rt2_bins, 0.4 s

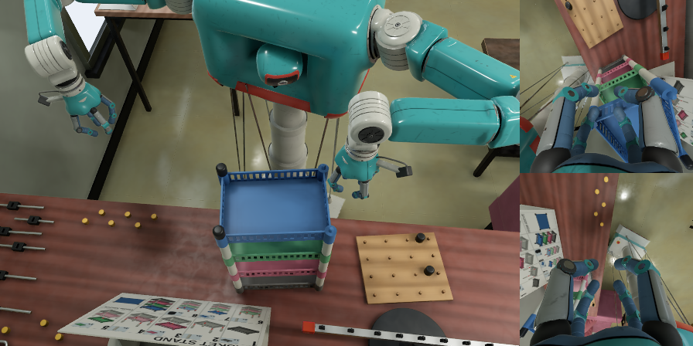R 403 -331 414, 0 15 -99, -95 32 5, 35, tips 0 -24 123, 24 0 123, 0 24 123, -24 0 123. L 334 283 430, 1 0 -100, 73 68 0, 34, tips 0 23 123, 24 0 123, 0 -24 123, -24 0 123. Base. Camera 788 326 1168, -46 -27 -85, -42 91 -6

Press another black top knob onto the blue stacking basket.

0 128 128 128 128 128 128 185 128 128 128 128 128 128 128 128 128 128 128 128 91 194 114 128 128 144 187 128 128 128 128 128 128 128 128 128 128 128 128 128 128 128
